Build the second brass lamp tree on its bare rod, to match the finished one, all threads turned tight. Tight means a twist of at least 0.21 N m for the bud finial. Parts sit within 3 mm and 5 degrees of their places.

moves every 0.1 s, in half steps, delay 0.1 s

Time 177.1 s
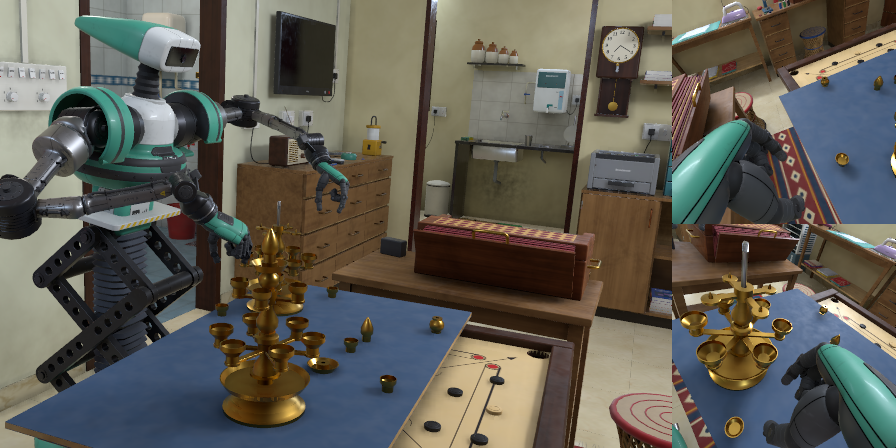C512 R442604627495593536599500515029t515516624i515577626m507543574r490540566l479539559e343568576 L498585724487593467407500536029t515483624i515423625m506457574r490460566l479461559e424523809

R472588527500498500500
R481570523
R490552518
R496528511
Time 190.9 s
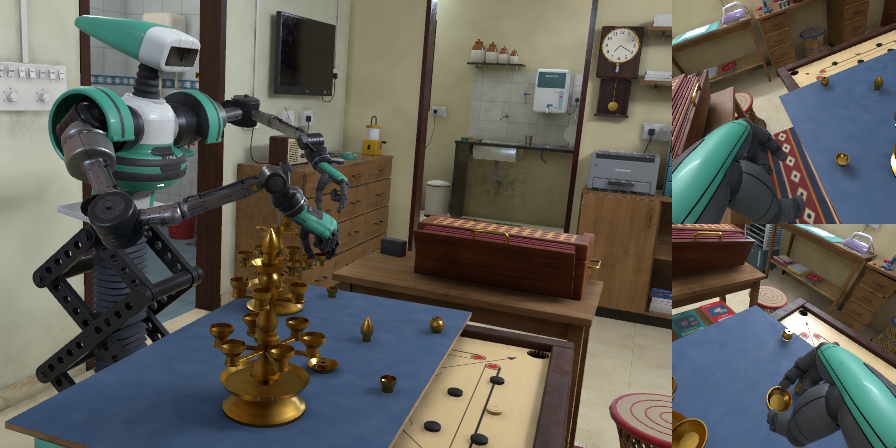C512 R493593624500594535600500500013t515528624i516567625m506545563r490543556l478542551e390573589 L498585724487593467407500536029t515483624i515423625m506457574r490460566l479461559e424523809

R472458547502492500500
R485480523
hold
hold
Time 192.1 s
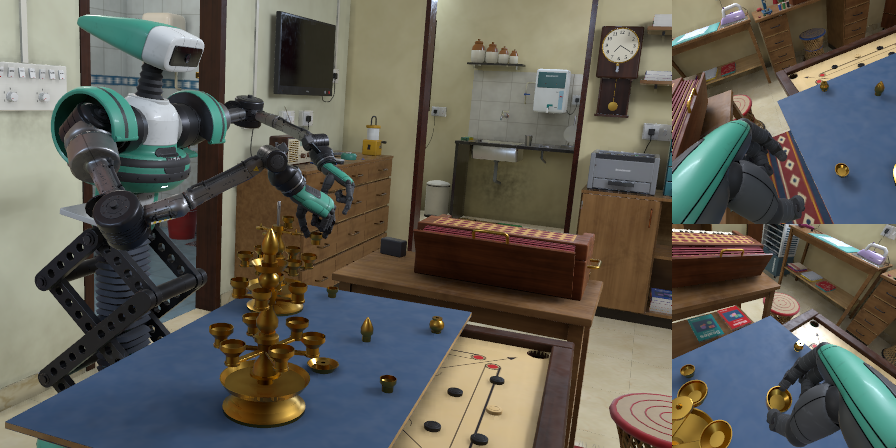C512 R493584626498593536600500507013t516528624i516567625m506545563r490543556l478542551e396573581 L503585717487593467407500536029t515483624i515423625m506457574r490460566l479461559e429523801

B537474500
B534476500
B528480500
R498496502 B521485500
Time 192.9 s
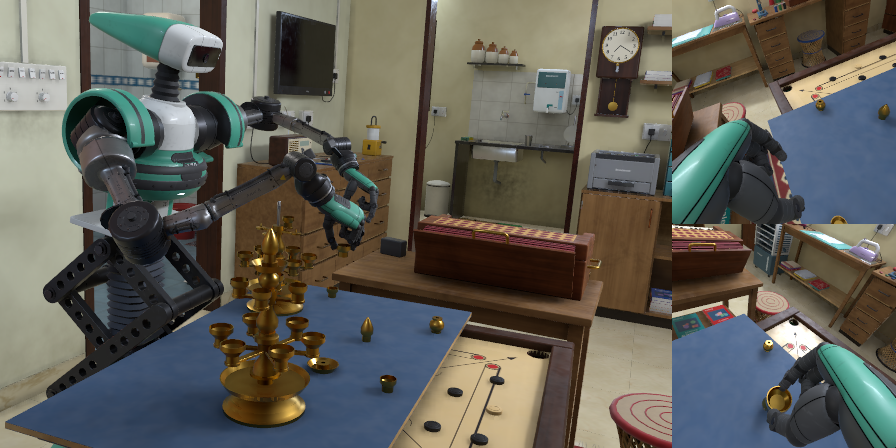C512 R507585604497593536600500507013t516528624i516567625m506545563r490543556l478542551e410573560 L518585695487593467407500536029t515483624i515423625m506457574r490460566l479461559e443523780

R500498500
hold
hold
hold
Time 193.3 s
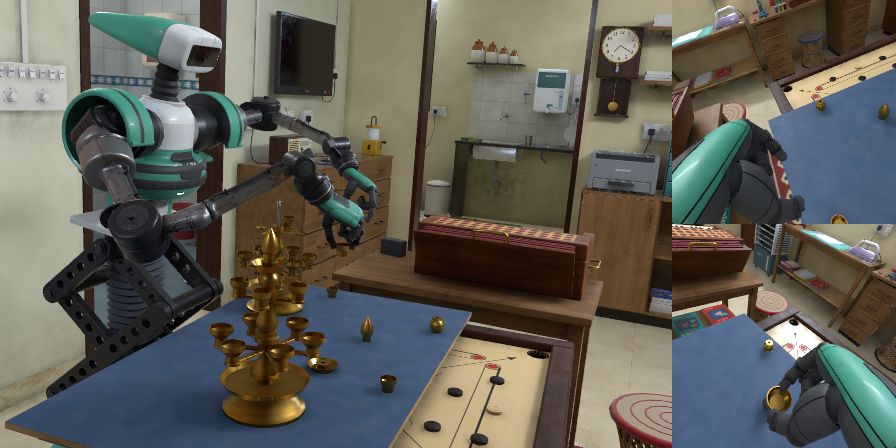C512 R507584605497593536600500507013t516528624i516567625m506545563r490543556l478542551e410572560 L517585695487593467407500536029t515483624i515423625m506457574r490460566l479461559e443523780

hold
R485492515
R469488528500498500500
R454482543500488500500
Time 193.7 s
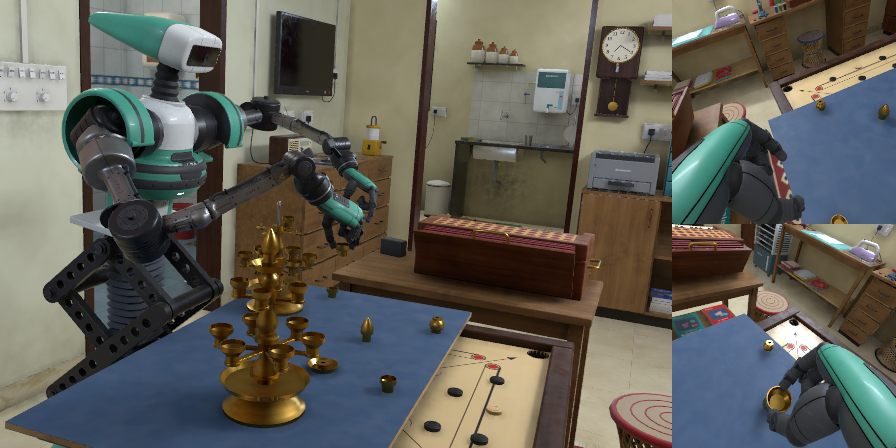C512 R506584606498593536600500507013t516528624i516567625m506545563r490543556l478542551e410573560 L517585696487593467407500536029t515483624i515423625m506457574r490460566l479461559e443523780

R446478552500478500500
R443474557500468500500
R443478555500462500500
R446480554500460500500
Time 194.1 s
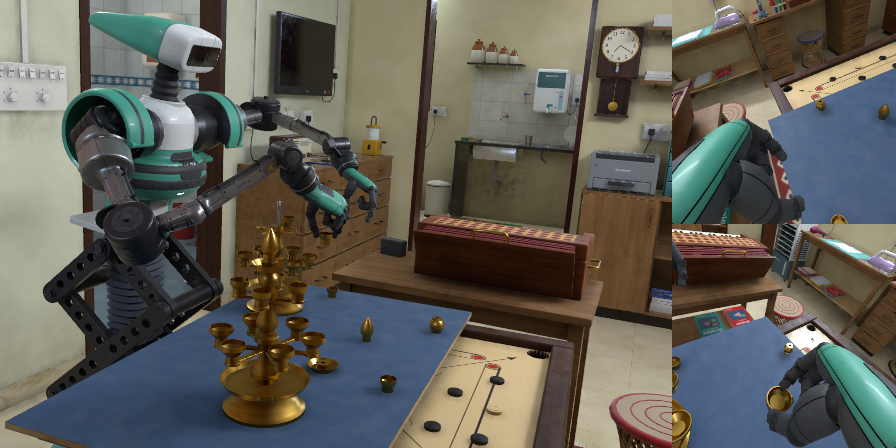C512 R496580615493594535598500520013t516528624i516567625m506545563r490543556l478542551e408573559 L517585696487593467407500536029t515483624i515423625m506457574r490460566l479461559e443523780

R450482551502458502500
R450484551502458502500
R450486551500460500500
R448488552500460500500
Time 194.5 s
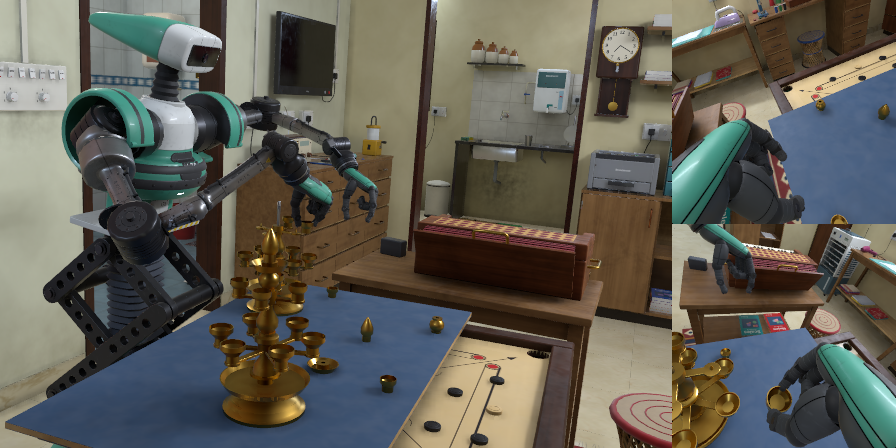C512 R485577626483593532589500547013t516528624i516567625m506545563r490543556l478542551e410573560 L517585696487593467407500536029t515483624i515423625m506457574r490460566l479461559e443523780

R448490554500460500500
R445498556500462500500
R446506554500468500500t501513497i501486496
R454516543502480502500
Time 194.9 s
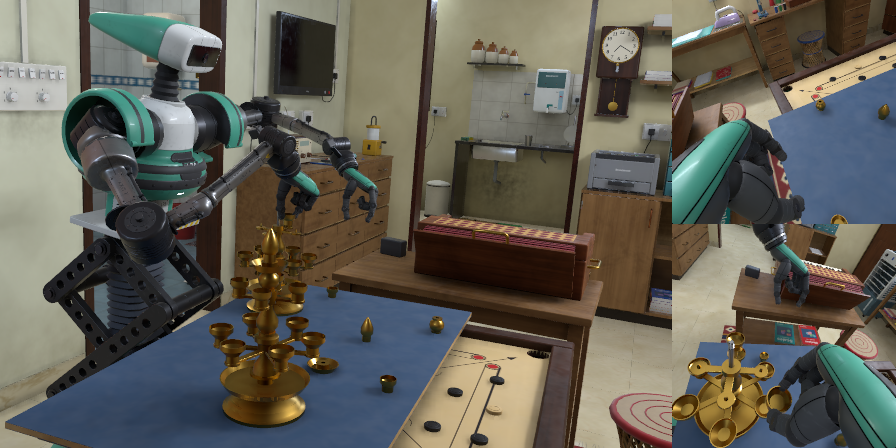C512 R474575637476594525573500569013t516528624i516567625m506545563r490543556l478542551e413574563 L517585696487593467407500536029t515483624i515423625m506457574r490460566l479461559e443523780

R467524530502490502500
R485518515
hold
hold
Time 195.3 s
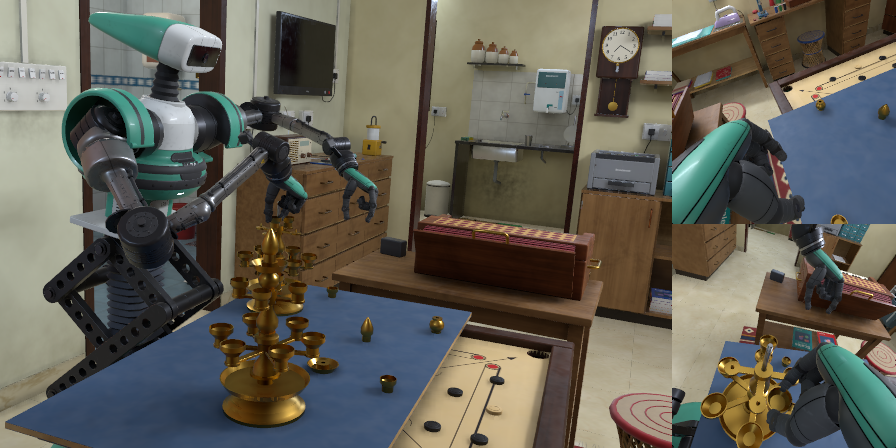C512 R467579644473593523565500576013t516528624i515567625m506545563r490543556l478542551e412576565 L517585696487593467407500536029t515483624i515423625m506457574r490460566l479461559e443523780

hold
R488500508502500500500
R478502516504500499500
R476504517
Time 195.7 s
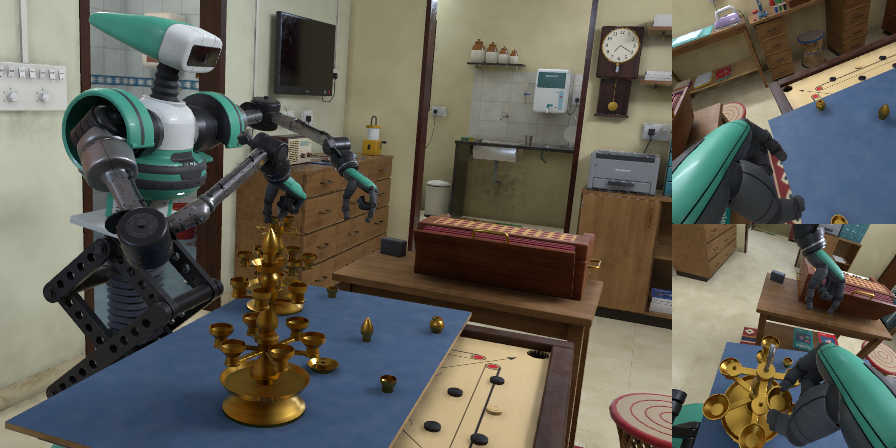C512 R466579645473593524566500576013t516528624i515567625m506545563r490543556l478542551e412577565 L517585696487593467407500536029t515483624i515423625m506457574r490460566l479461559e443523780

R483506513502500498500
R490508508
R497510503
R500510500
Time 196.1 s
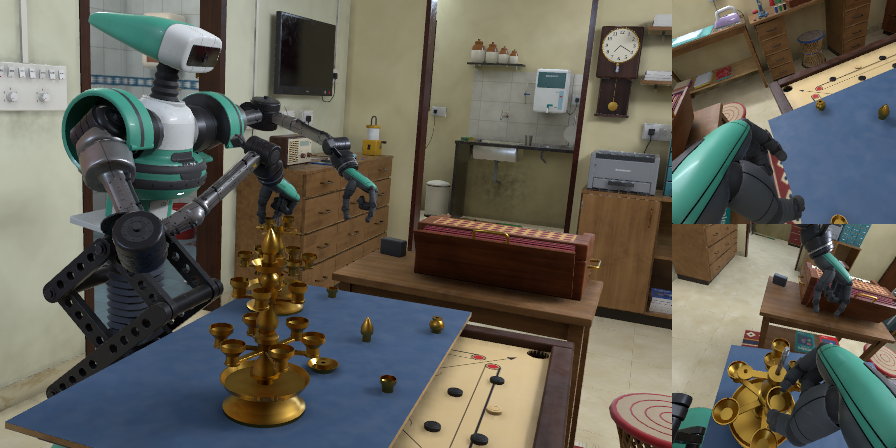C512 R463580647474593526565498576013t516528624i515567625m506545563r490543556l478542551e409579565 L517585696487593467407500536029t515483624i515423625m506457574r490460566l479461559e443523780

R500510498
R498510500
R500508500
R500504500
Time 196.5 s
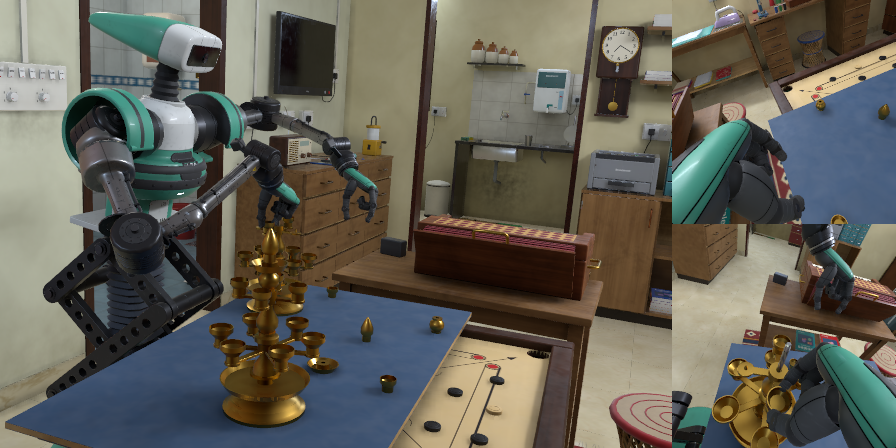C512 R463583647473593526565498576013t516528624i515567625m506545563r490543556l478542551e408579565 L517585696487593467407500536029t515483624i515423625m506457574r490460566l479461559e443523780

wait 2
Rt500507498i501493498
Rt500499500i500499500
R500498500i500501500
R503494497t500498500i500502500
R512482484t500498500i500502500
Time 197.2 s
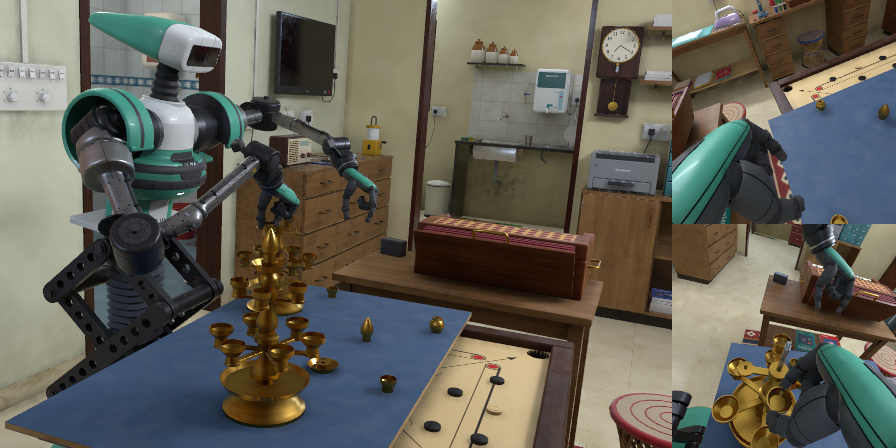C512 R463583647473593526565498576016t516526624i515569625m506545563r490543556l478542551e408580565 L517585696487593467407500536029t515483624i515423625m506457574r490460566l479461559e443523780

R524470466500504500500t500501500i500499500
R537474440500516500500t500495500i500505500m500499502r500499501l500499501
R547486422500528500500t500491500i500508500m500499506r500497503l500500503
R549502414500534502500m500498507r500498506l500499504
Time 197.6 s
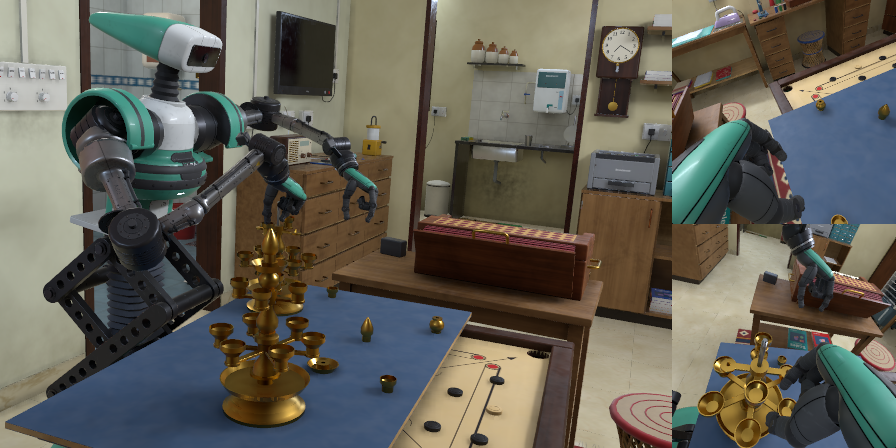C512 R469578638476593527571498571019t516523624i515572625m506544564r490542556l478542551e409577563 L517585696487593467407500536029t515483624i515423625m506457574r490460566l479461559e443523780

R546510416500538502500m500499507l501498506
R543516421500538500500m500500506r500500503l501498503
R540520427500538500500r500500502l500499502
R537522432500538500500r500500502l500500502
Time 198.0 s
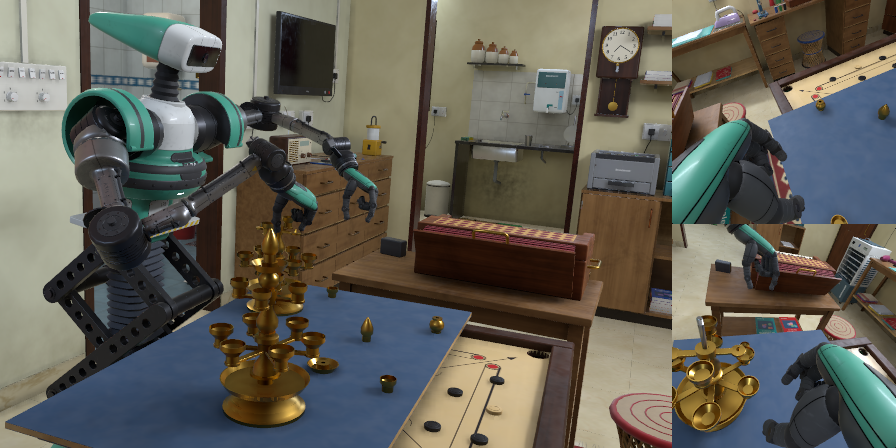C512 R478581622483593533586498550029t516516624i515578625m506543572r490540562l478540557e402575557 L517585696487593467407500536029t515483624i515423625m506457574r490460566l479461559e443523780

R536522434498540500500t499500500m500500501r500500502
R534522436498540500500r500500502
R534522438500540500500r500500502
R531524441500538500500r500500502l501499501
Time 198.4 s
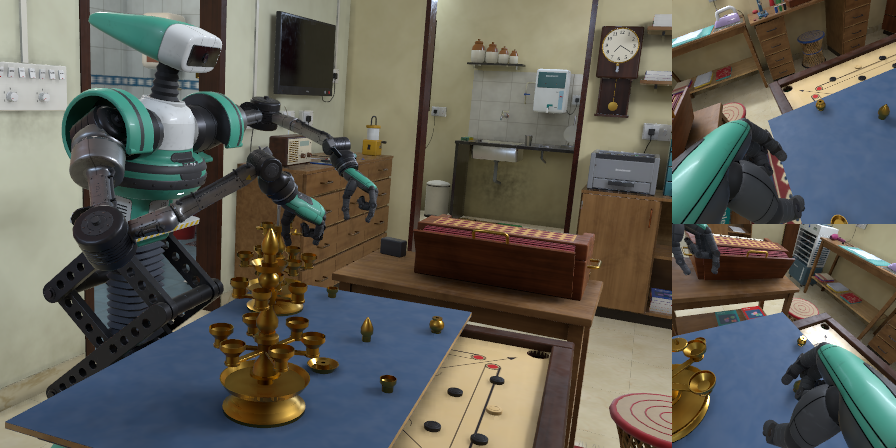C512 R486585609492593536597499525029t515516624i515578625m506543574r490540564l478540559e396575555 L517585696487593467407500536029t515483624i515423625m506457574r490460566l479461559e443523780

R530524443500538500500
R530524443500538500500
R530524443498540500500
R528524445498540502500
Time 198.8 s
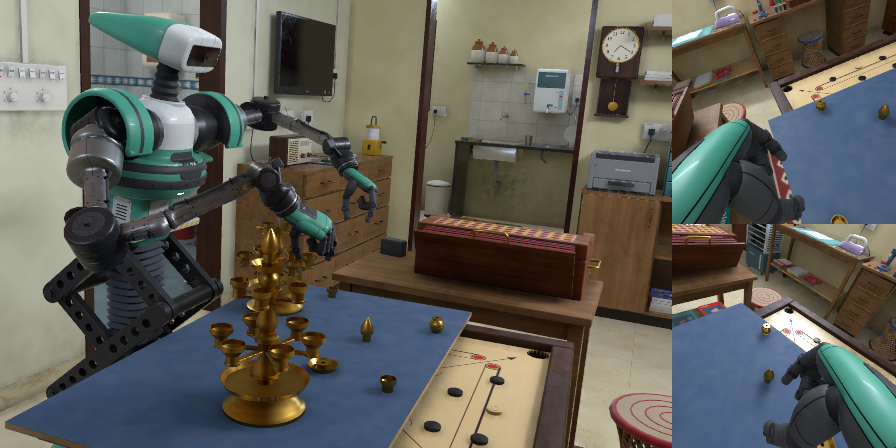C512 R492590597502593538600499498029t515516624i515578625m506543574r490540566l479539560e392576554 L517585696487593467407500536029t515483624i515423625m506457574r490460566l479461559e443523780

R528524445500538500500
R530526445500538500500
R530526445500540500500
R530526445498540500500
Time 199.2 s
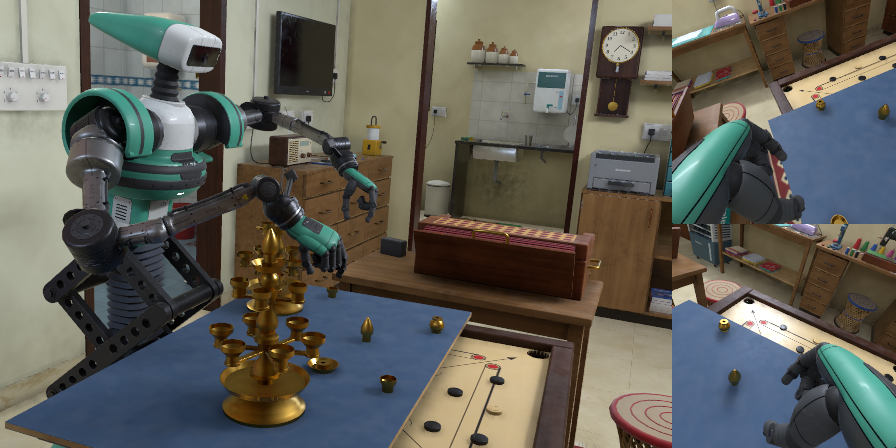C512 R499595585511593536596500471029t515516624i515578625m506543574r490540566l479539560e391577554 L517585696487593467407500536029t515483624i515423625m506457574r490460566l479461559e443523780

R530526445498538500500
R532528443500538502500
R533528442500540502500
R533530442498540500500
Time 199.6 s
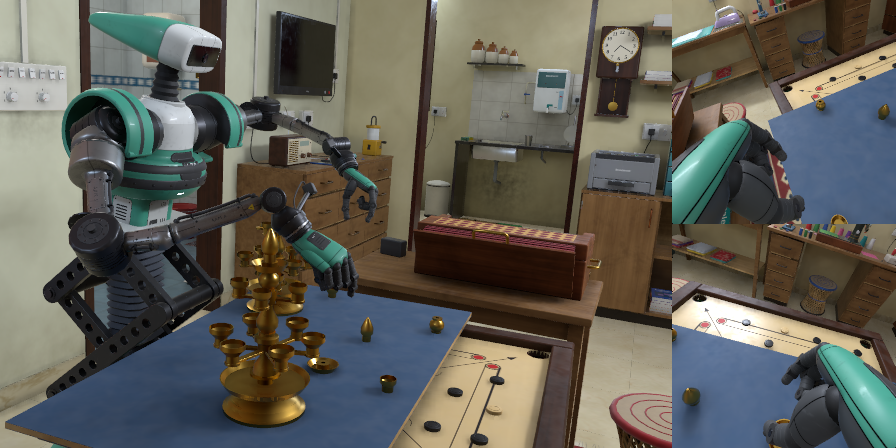C512 R505601573519593531584500446029t515516624i515578625m506543574r490540566l479539560e393579557 L517585696487593467407500536029t515483624i515423625m506457574r490460566l479461559e443523780

R535532442498538500500
R537534440500538500500
R540536437500540500500
R541540433498540500500
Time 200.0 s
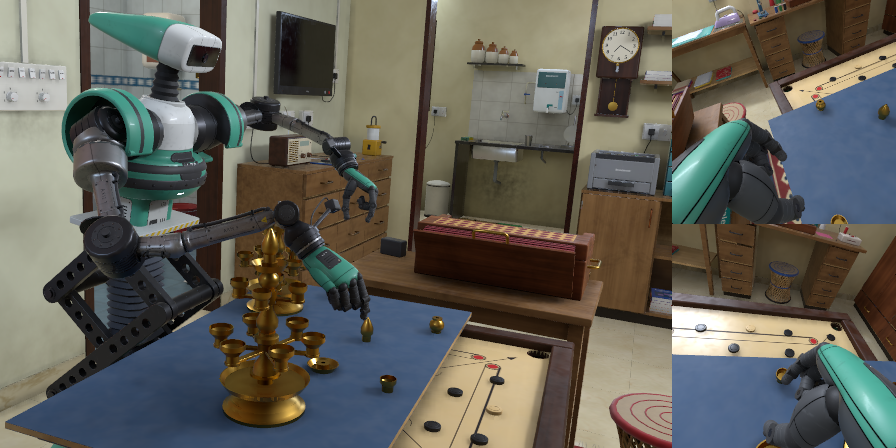C512 R513608561527593525567501426029t515516624i515578625m506543574r490540566l479539560e399581560 L517585696487593467407500536029t515483624i515423625m506457574r490460566l479461559e443523780

R545544434498538500500
R544546438498534500500
R540546447498528500500
R533542462498518500500
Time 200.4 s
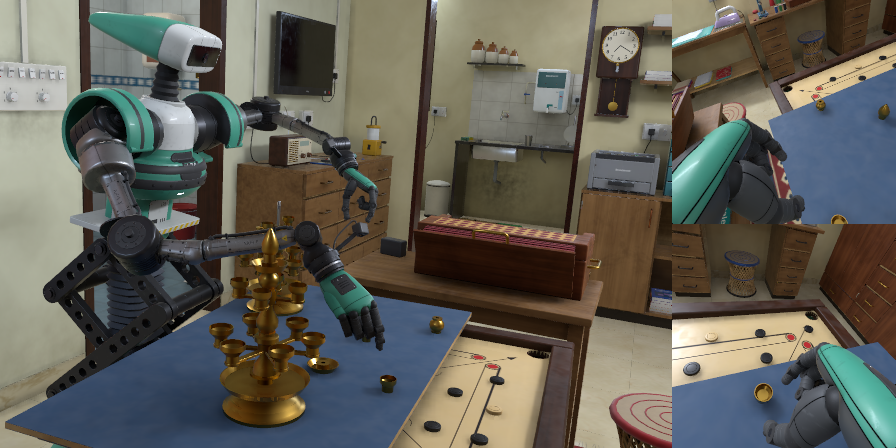C512 R521617547532593517546500411029t515516624i515578625m506543574r490540566l479539560e408581566 L517585696487593467407500536029t515483624i515423625m506457574r490460566l479461559e443523780

R525534479498510500500
R512520490
hold
R500500500500500500500
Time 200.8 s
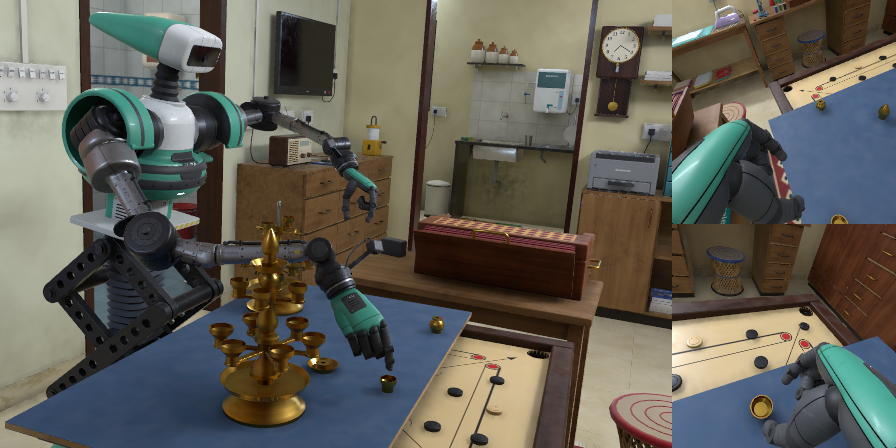C512 R526623543533593514541500409029t515516624i515578625m506543574r490540566l479539560e414579570 L517585696487593467407500536029t515483624i515423625m506457574r490460566l479461559e443523780

hold
hold
R509518506t500501500i500499500
R518536510t501505500i501494500r500500499l500500499
R518544512t500502500i500498500r500501500l500501500
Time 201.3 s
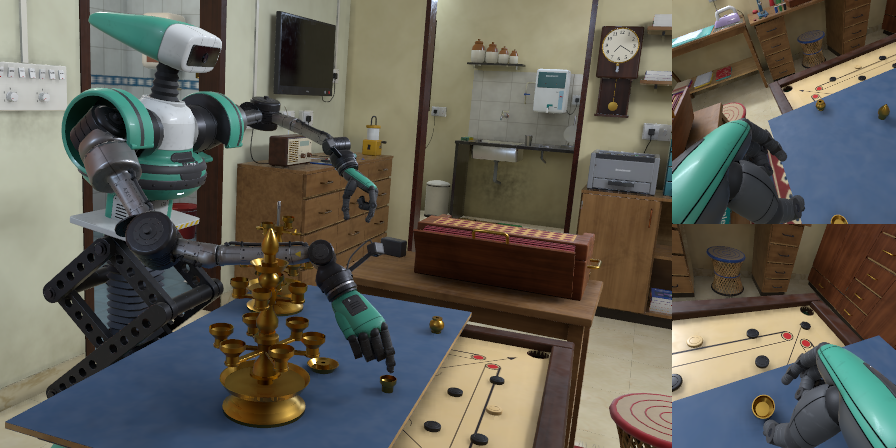C512 R527625544533593515541500409029t515516624i515577625m506543574r490540566l479539560e415579570 L517585696487593467407500536029t515483624i515423625m506457574r490460566l479461559e443523780

R513536507t500503500i500497500l500501500
R507528504t500507499i500493499m500500499r500500499l500500499
R505520503t500504500i500495500m500500501r500499500l500499500
R502512502t500504500i500495500m500500501
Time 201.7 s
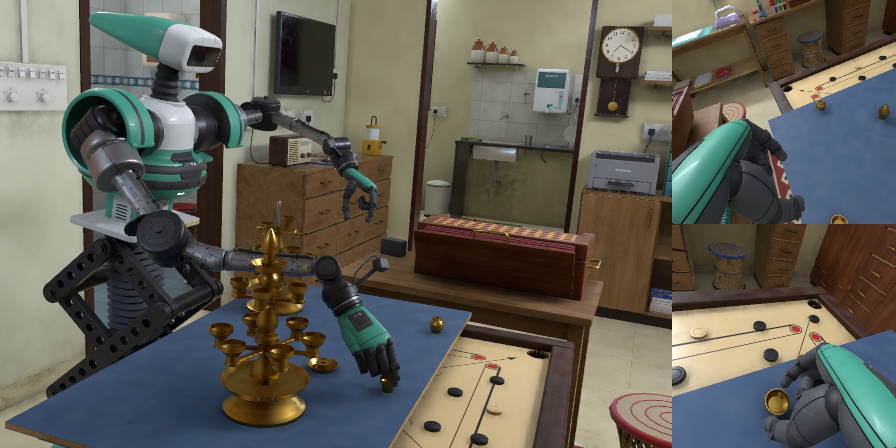C512 R529632545533593515541500409020t515522624i515571625m506543573r490540565l479540559e419579574 L517585696487593467407500536029t515483624i515423625m506457574r490460566l479461559e443523780

Rt500502500i500496500r500500501
R500502500t500503500i500495500
Rt500503500i500501500
Rt500501500i500498500
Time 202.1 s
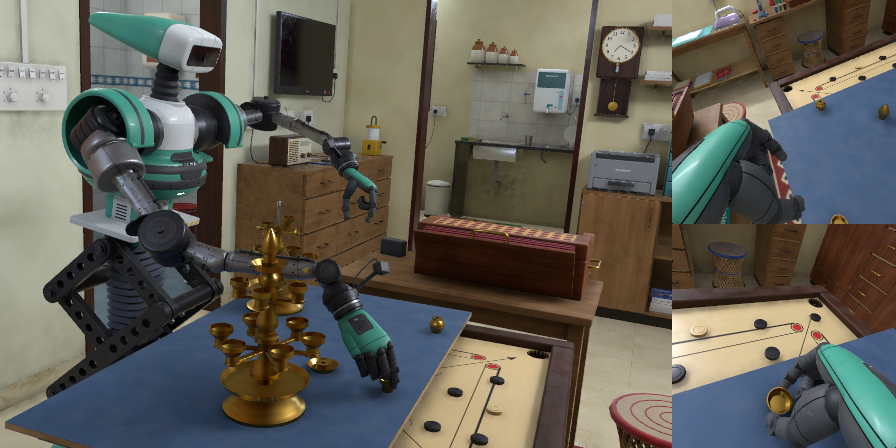C512 R529634545533593515541500409016t515524624i515568626m506543574r490540566l479539559e420579575 L517585696487593467407500536029t515483624i515423625m506457574r490460566l479461559e443523780

Rt501506499i501493498m500500498r500500498l500501499
Rt501511498i502487497m500500497r500500497l501500497
R500500500t501513497i502486496m500500497
Rt501514497m500500497r500500497l501501497
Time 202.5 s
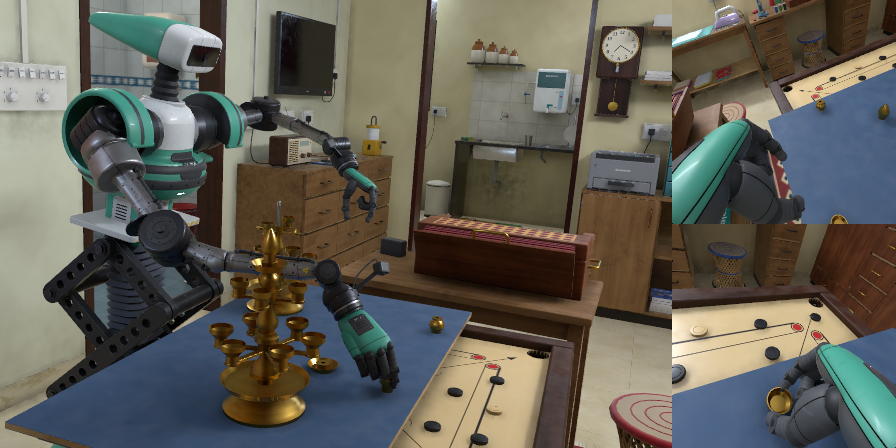C512 R529634545533593515541500409014t515526624i516567625m506543572r490540564l479539558e420579575 L517585696487593467407500536029t515483624i515423625m506457574r490460566l479461559e443523780

Ri501487497m500500497r500500497l501500497
R500500500m500500497r500500497
R500494502m500500497r500500497l500500498
R497482503e494498489
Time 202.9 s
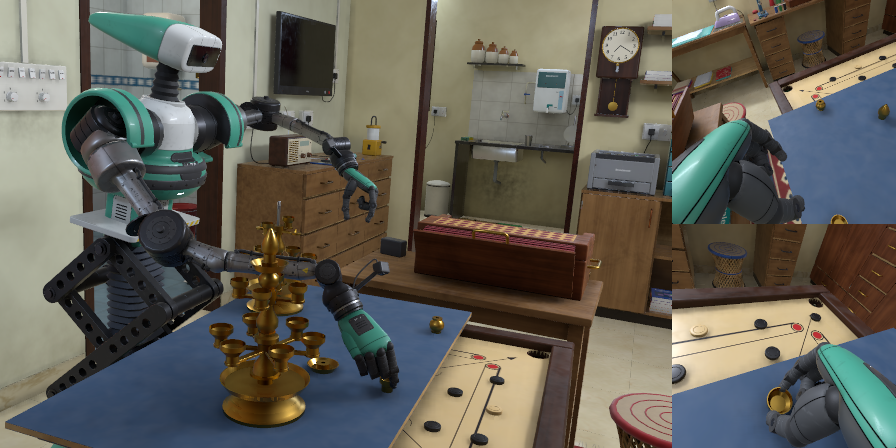C512 R529634545533593515541500409013t516526624i515566625m506543569r491540561l480539554e420579575 L517585696487593467407500536029t515483624i515423625m506457574r490460566l479461559e443523780

R494468511m500500497r500501497l500501498
R490458518500498500500
R484452536500490500500m500500497l500501498
R477442548500480500500m500501498r499501499
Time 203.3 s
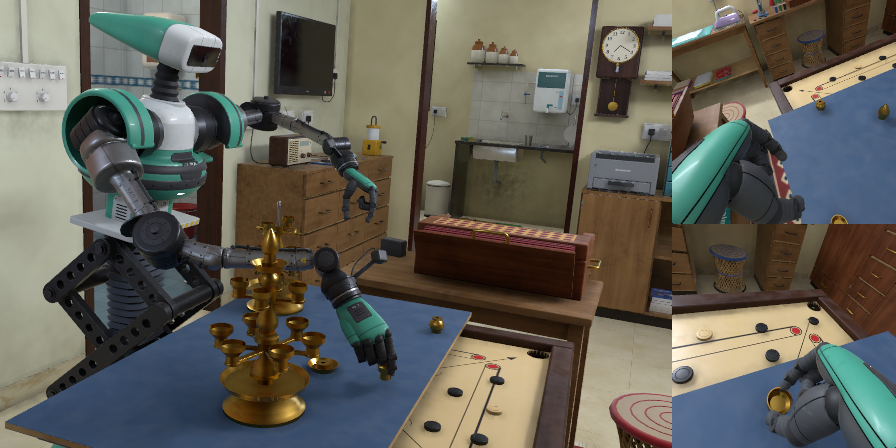C512 R528627548533593515542500409013t516526624i515566625m506543565r491540558l479540552e417579573 L517585695487593467407500536029t515483624i515423625m506457574r490460566l479461559e443523780

R468436565500470500500
R463434576500464500500
R462438582500460500500t500514496m500501499r500501499l500501499
R462442582502458502500e467496473
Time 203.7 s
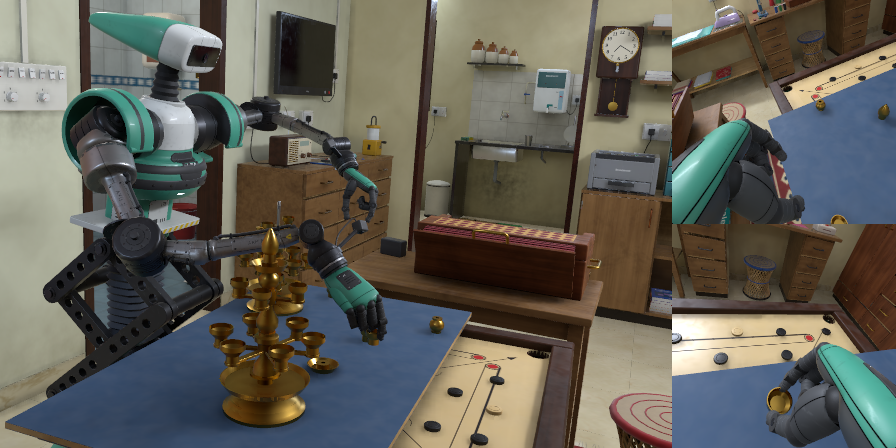C512 R522615562529593521559499419014t516526624i515566625m506544564r490541557l479541551e409582568 L517585696487593467407500536029t515483624i515423625m506457574r490460566l479461559e443523780

R463448578502458502500
R466452575502456500500i502486496r500502499
R468456573500456500500
R469456571500458500500
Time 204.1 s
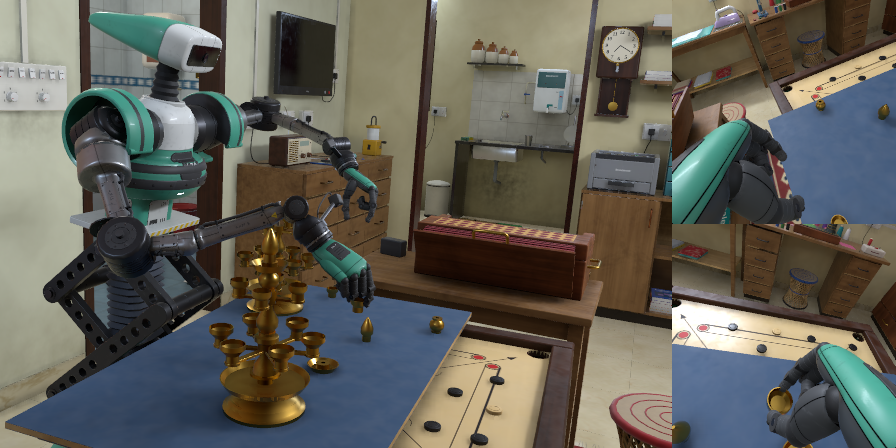C512 R514605578522593528580499440014t515527624i515567625m506545563r490543556l478542550e403581564 L517585696487593467407500536029t515483624i515423625m506457574r490460566l479461559e443523780

R468458573502458500500
R469458571502458500500
R469460571502456500500
R469460571500456500500
